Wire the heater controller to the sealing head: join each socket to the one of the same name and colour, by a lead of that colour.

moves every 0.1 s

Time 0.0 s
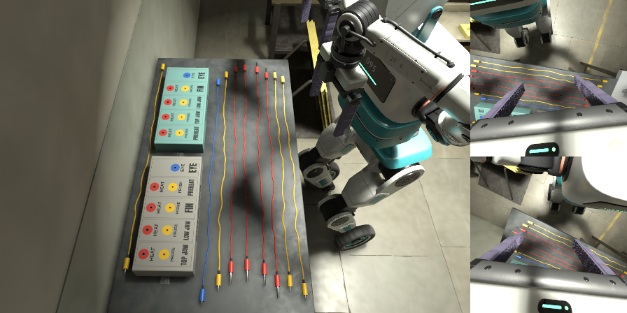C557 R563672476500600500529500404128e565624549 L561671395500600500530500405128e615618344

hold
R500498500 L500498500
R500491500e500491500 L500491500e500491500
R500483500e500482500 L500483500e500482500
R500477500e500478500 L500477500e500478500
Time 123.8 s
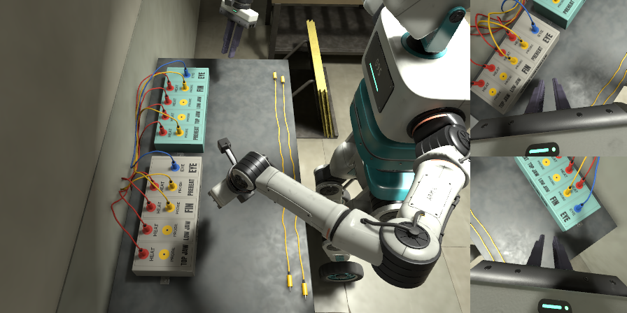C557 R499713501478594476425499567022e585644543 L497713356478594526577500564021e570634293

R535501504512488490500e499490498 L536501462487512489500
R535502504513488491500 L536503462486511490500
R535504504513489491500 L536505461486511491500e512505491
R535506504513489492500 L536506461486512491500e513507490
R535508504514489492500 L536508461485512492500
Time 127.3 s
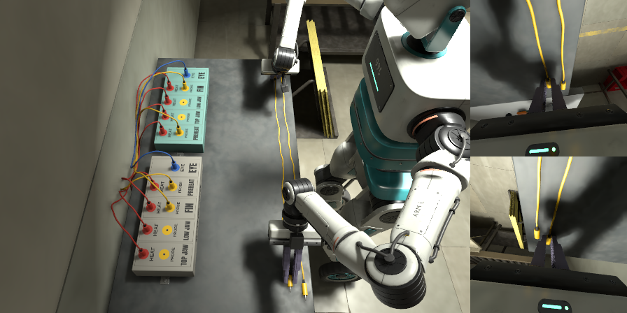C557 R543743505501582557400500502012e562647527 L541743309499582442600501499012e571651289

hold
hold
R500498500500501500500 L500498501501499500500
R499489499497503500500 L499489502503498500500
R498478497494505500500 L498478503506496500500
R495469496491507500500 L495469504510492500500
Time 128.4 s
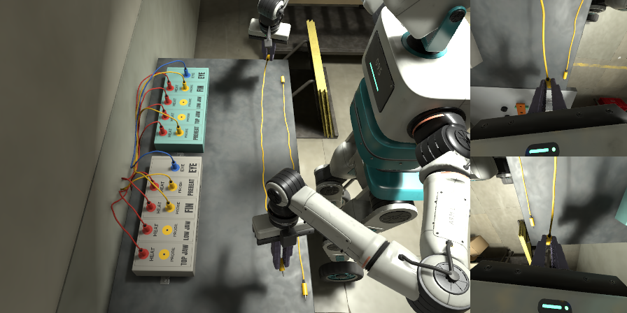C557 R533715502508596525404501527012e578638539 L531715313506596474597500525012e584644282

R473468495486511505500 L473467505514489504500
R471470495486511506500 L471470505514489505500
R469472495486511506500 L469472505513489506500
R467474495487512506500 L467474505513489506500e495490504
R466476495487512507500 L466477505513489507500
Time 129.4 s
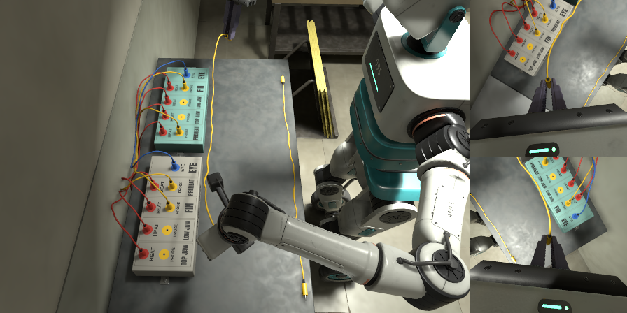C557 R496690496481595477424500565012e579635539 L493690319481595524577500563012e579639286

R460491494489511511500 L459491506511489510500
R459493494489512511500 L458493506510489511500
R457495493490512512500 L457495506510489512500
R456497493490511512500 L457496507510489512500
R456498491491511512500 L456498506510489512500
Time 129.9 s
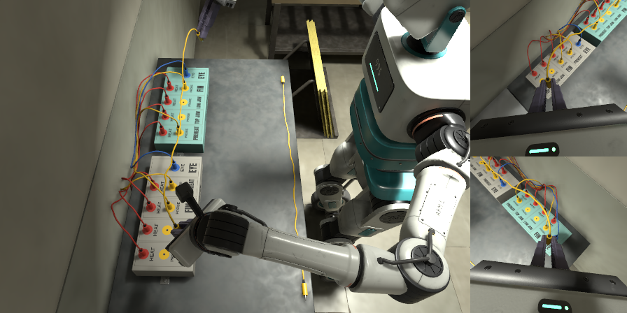C557 R472687493455583466440501580012e575639537 L470687323457583535562500578012e573641289

R455499488491511513500e490504494 L454499506509488513500e492506505
R454500482492511514500 L453500506508488514500e490505506
R454501478493512514500 L454501505507489513500
R457502470494510512500 L457502503506490512500
R461504462495508510500 L461504502505492511500
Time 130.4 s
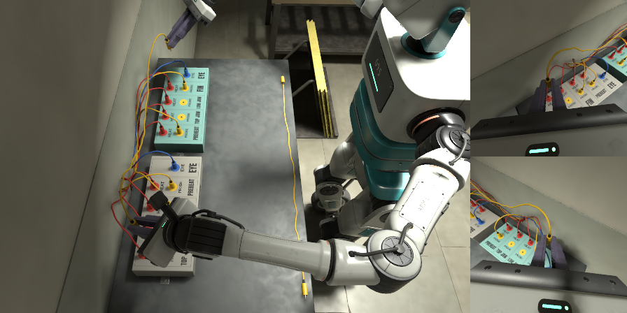C557 R447687481431565467457500590012e566641530 L445687326432565534545500589012e566645293

R469505456497506508500 L469506499504494508500
R479506451498504506500 L479506497502496505500
R491508448498503504500 L491507496501497504500
R503509448499502503500 L502508497501498503500
R520508456500502502500 L520508496501498502500
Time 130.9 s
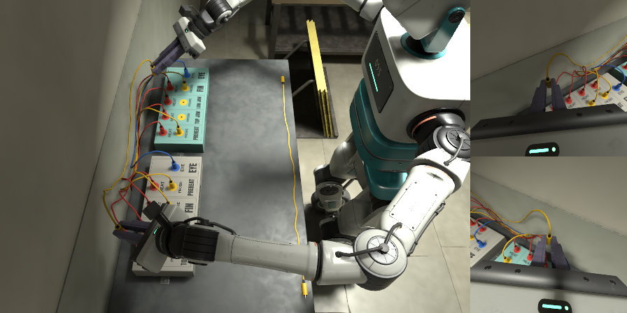C557 R441691454424557470463500593012e554640516 L439691324425558532539500592012e563649295

R536508466499501501500 L537509497
R545512477e508502513 L546512498500500501500
R544518483e508509514 L545519500
R529533489e502519507 L530533500
R512544494500500500500e496527499 L513545500
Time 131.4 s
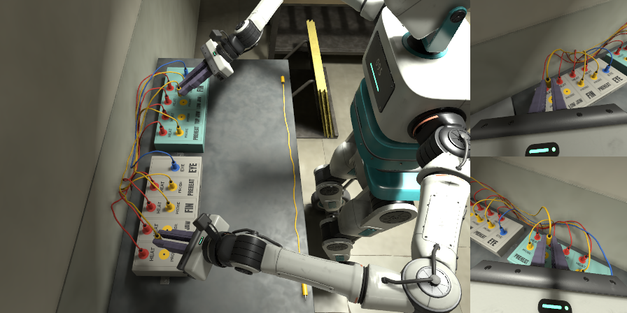C557 R461703443423557470464500593012e557644521 L459703323424557531538500592012e581651283

R499546498e494528495 L501547501
R494539500 L496540500
R495529500 L494529500
R496520500 L495519500
R497510501 L497511500
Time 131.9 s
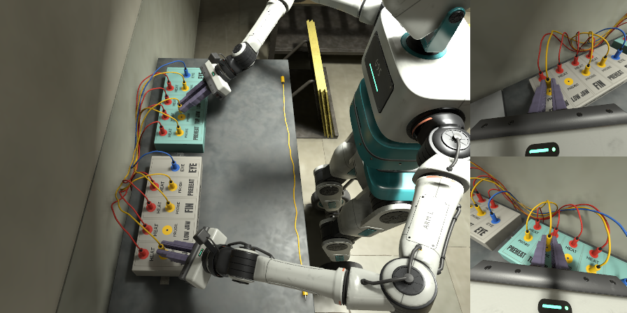C557 R458720443423557470464500593012e554656518 L457720323424557532538500592012e577657285

R499503501
hold
hold
R500503500 L501503500
R500507500 L501507499
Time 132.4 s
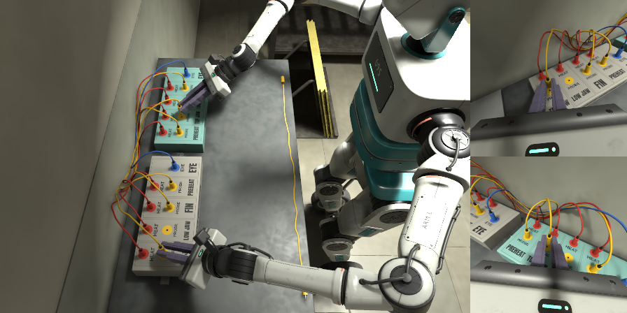C557 R458721443423557470464500593012e554657518 L457721323424557532538500592012e577658286

R500508500 L500509499
R500508500 L500509500500501500500
R500510499e498505496 L500510500
R500512499e499506497 L500512500
R501516500e499508497 L501515500
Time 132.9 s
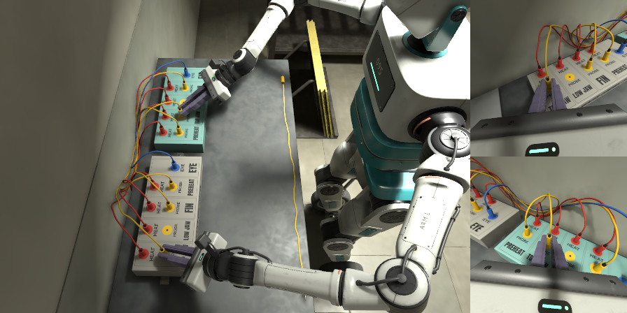C557 R458725443422555470464500593012e554660517 L457726323424556532539500592012e576661286

R502519501 L501517500
R502522501 L502521500500500498500
R502526501 L502524500
R502524501 L502522499
R502521501 L502521500
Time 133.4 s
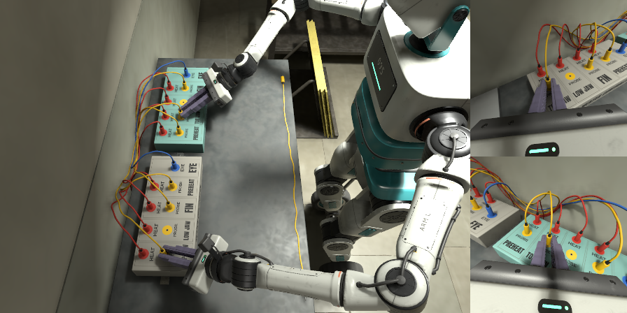C557 R458727443421552469464500593012e555665517 L457727323422553533538500592012e577664287

R502514501 L502515500
R501508501 L501508500
R501507500 L501507500
hold
hold
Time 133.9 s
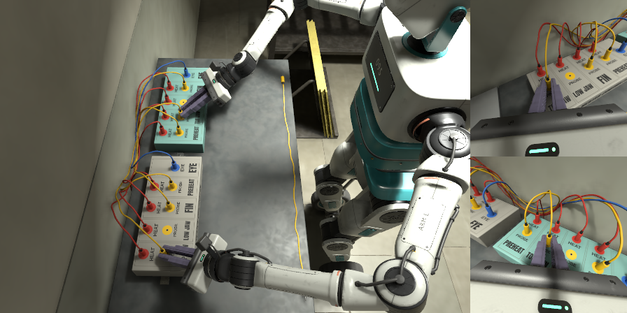C557 R458727443422555470464500593012e555663517 L457727323423555532539500592012e576662286

R501502500 L501502500
R501498500 L501498500
L501497500
hold
hold
R501497500500500500510 L500497500500500500510
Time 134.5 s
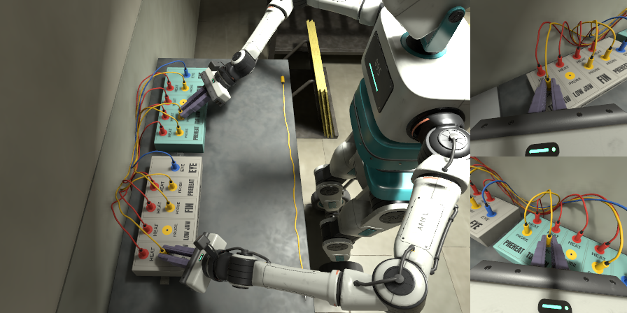C557 R458727443423557470464500593012e554661517 L457727323425557532539500592012e576661286

R501497500500500500509 L500497500500500500509
hold
R501497500500500501500
R501499501
hold
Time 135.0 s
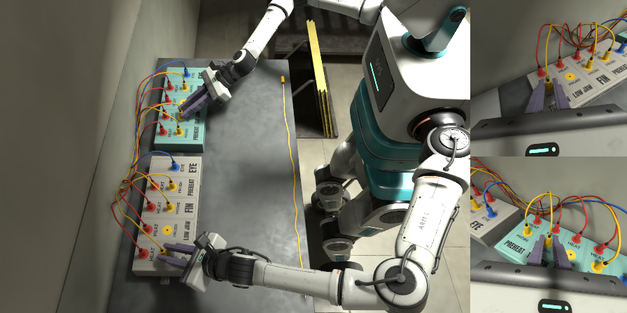C557 R459726443423556470464500593021e554661517 L457726323424557532539500592021e576661286

R503499502501499498500 L504499499499501499500
R509495504502497496500e500480503 L510495497498503496500
R516490507503494493500 L516490495497506493500
R521488510504492490500 L522488493496508491500
R526487514505491489500e509457508 L526487492495509489500
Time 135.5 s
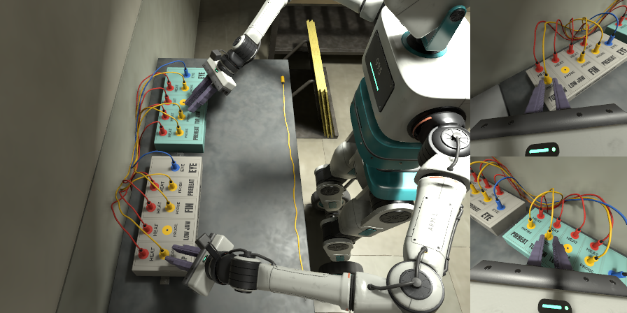C557 R466722446433567467455500589021e556648520 L465722320435567535548500588021e580657284

R530487517507490488500e513463510 L530487492494510488500
R532488519508489487500e515471511 L532487492492511488500
R533489519508489487500 L533488492492511488500
R535491520509489488500e508491506 L535491493491510488500e506488498
R536493522509489488500e515492513 L536493493491510488500
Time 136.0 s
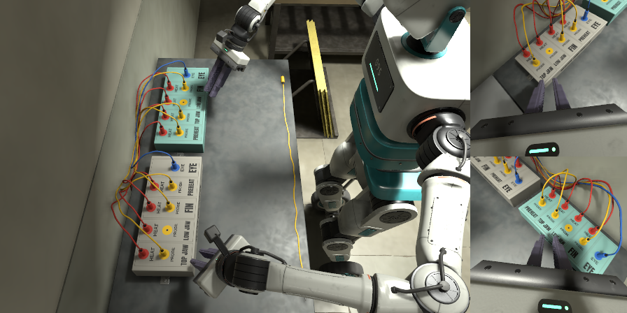C557 R484715457457584467438499579021e564634527 L483715316458584534564500577021e585652282

R537493523509489488500 L536493494491511489500
R537494524510488488500 L536495493490511489500
R537496524511488489500 L536496493489510489500
R537498525511489490500 L537497494489510490500
R537499525512489490500 L537499495489510490500
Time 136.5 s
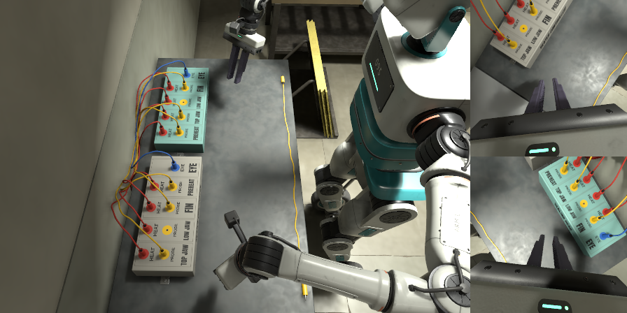C557 R504713470481595477423500564021e572631533 L504713312482596522578501563021e589649280

R537500525512489490500 L537501494489511491500
R537503525512489491500 L537503494489511491500
R537505526513489492500 L537504494488510492500
R537506526514490492500e507503506 L537505494487510492500
R537507525514490492500e506502505 L538507494487510492500
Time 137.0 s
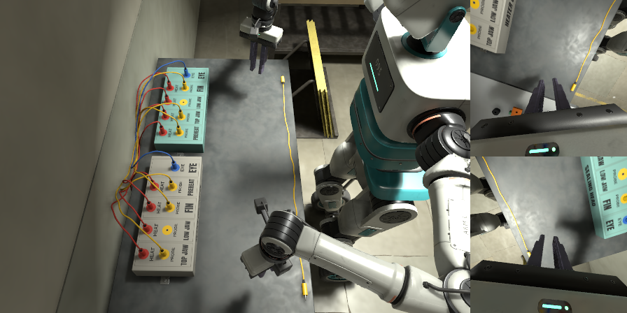C557 R525715483499600499412499547021e577631536 L524715308499600501589501545021e594649279

R536509525513489493500e505504504 L537509494488511493500
R534510523513489494500e504508505 L535511494488511494500
R532512521514490494500 L533513495487510494500
R528514519514490495500 L529514496486510495500
R524516516514489496500e491507496 L524516496486510495500
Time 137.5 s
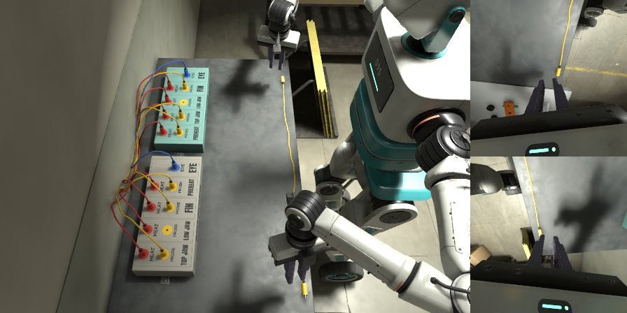C557 R541720494507597522404500529021e579633538 L541720305506597478596501528021e598651277

R521517514514489496500e487511495 L521517497487510496500
R516519511514489497500 L517519498487510497500
R513520508514489498500 L514520498486510497500
R509520505513490498500 L509520499487510498500e480502505
R506518504511492499500 L506518500489509499500e480502505
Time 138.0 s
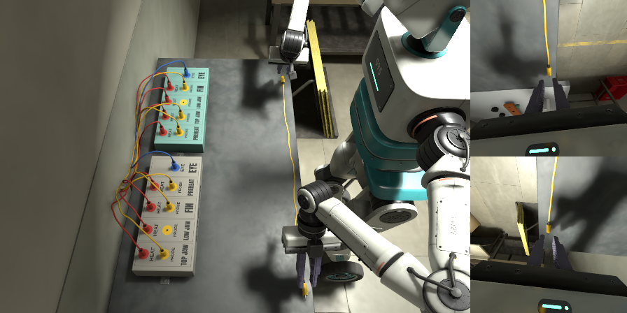C557 R550731499504588548400500509021e567638531 L550731304504588452600501509021e592652279

R503515502509494500500 L503515500492507499500e482502506
R502512501507495500500 L501512500494505499500
R500507500504497500500 L501508500496503500500
R500503500
hold
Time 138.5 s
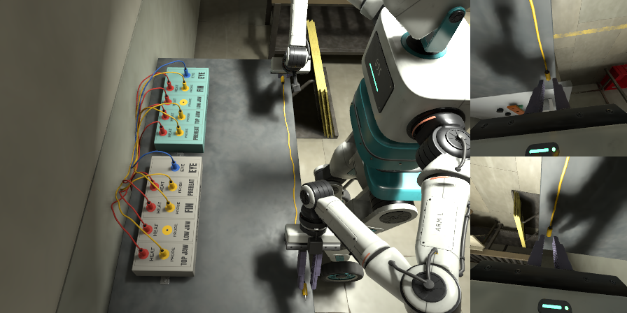C557 R551736500500582558400500501021e560641524 L551736304500582443600500500021e585654282

hold
hold
hold
R500505500500499499500 L499505500
R500511500e498511500 L499510500
R499513500e499515502 L500512500500500499500
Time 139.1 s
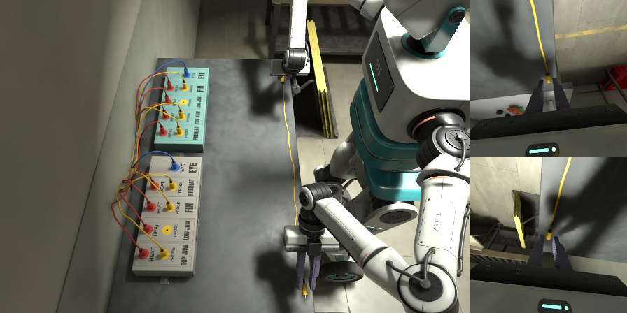C557 R551739500501582558400501500021e560643524 L550739304500582443600500500021e584654282

R500512500e499513501 L501512500
R500509500e500509502 L500509500
R500506500e500505501 L500506500
hold
hold
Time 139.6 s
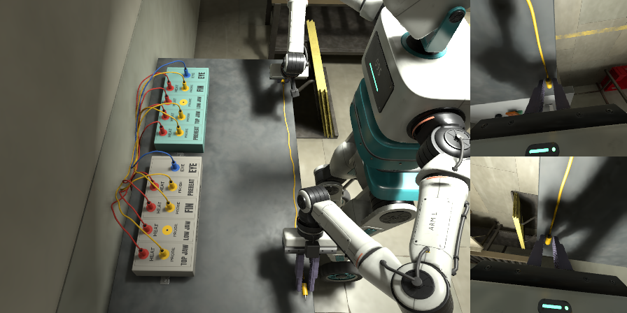C557 R551743500501582558400501500021e559648524 L551743304500582443600500500021e582655283

hold
R500500500500500500479 L500500500500500500479
hold
hold
hold
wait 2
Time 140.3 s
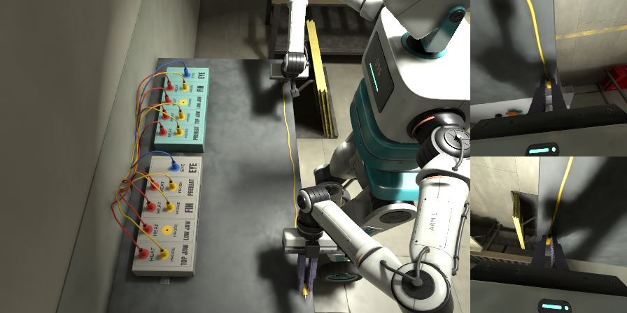C557 R551743500501582557400501500012e559648524 L551743304500582443600500500012e583655283

R500494499498502500500 L500494501501498500500
R499483498495504500500 L499483502505496500500
R496473497492506500500 L496473504508494501500
R493466496489508501500 L493466505511492501500
R488462496488510501500 L487462506512491501500
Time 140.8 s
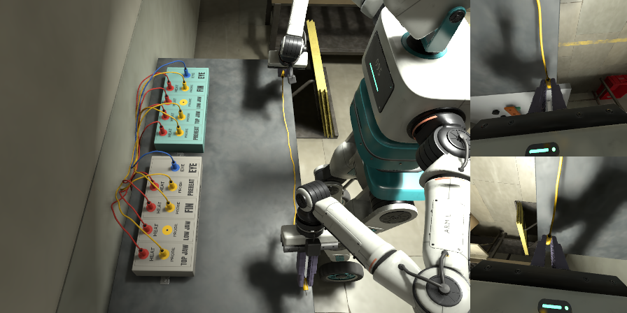C557 R549732499504588547400500509012e568641532 L549732306504588453600500509012e590652280

R482461497487511501500 L482460507514489502500
R477462498486511502500 L478462508514489503500
R475464498485512504500 L474465509514489503500
R472467498486512504500e517492509 L471467509514489504500
R469469499486511505500 L468469509514489505500
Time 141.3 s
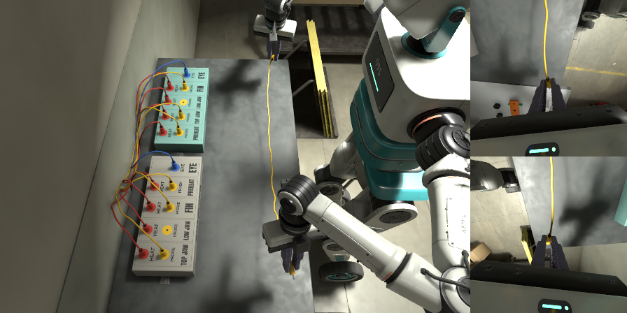C557 R538713498507597522404500529012e581636540 L538713310507597477596500528012e592648279

R467471499486511506500 L466471508514489506500
R466473499487511506500 L464473509514489506500
R464475498487511506500 L463475509513489507500e489490505
R462478498487512507500 L461478508513489507500
R461481498487512508500 L460480508513489508500
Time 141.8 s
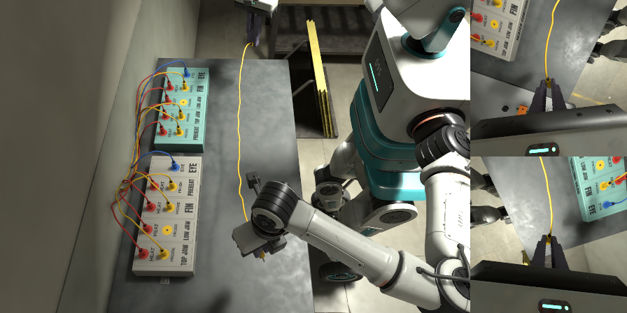C557 R519698497498600495413501548012e583635541 L518698315498600505588499547012e586643282

R460483497488511509500 L460483508512489509500
R459485496488511510500e497498498 L459486508512489510500
R458487496488512510500 L457488508512489510500
R457489495489512510500 L456490507511488510500
R456492495489512511500 L454492507511488511500
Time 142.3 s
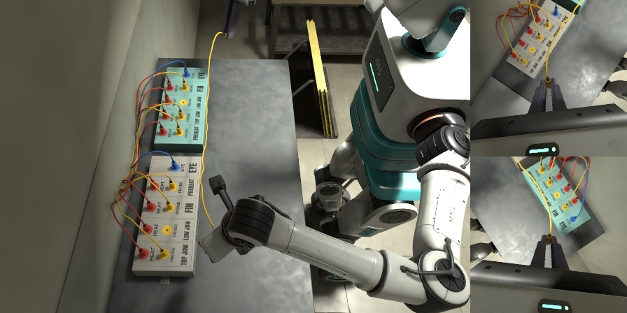C557 R496689495478594475426501567012e580635539 L495689320479594526576499565012e580642285

R455494494489511512500 L453494507511489512500
R454496494490511512500 L453496507510489512500
R453498493491512513500 L451498507509489513500
R452499491491512513500e489505493 L450499508509489513500e488504506
R451499488491512513500e486504491 L450499510509488513500e488504508
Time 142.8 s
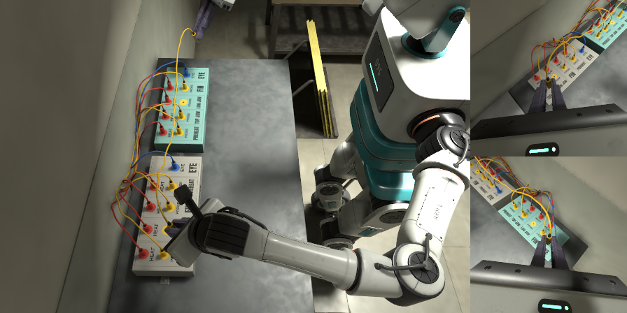C557 R468686492450579465444500583012e574639536 L466687325451579537559499581012e572645289

R450501485492512514500e482506488 L449499510508488514500
R451503479493511513500 L450502512507489513500
R453504471494510512500 L453504515506490512500
R462506463496508510500 L462507518504492510500
R475510456498506508500 L475510520502495508500
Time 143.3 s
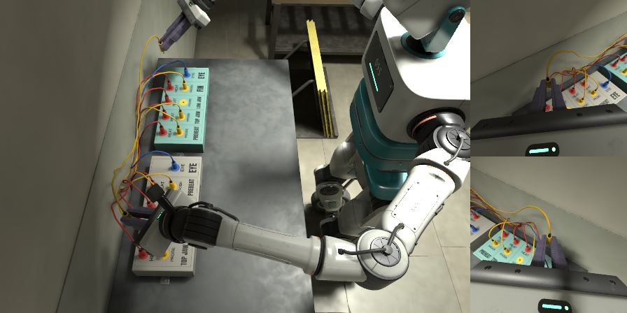C557 R444688481429563468460501591012e562642526 L442688331430562534543499590012e562649296

R497510456499504505500 L498511519501497505500
R524510463499502503500 L525510515501498503500
R543512474 L543510510
R550515484e518503521 L551514508
R539526490e513514517 L541526505
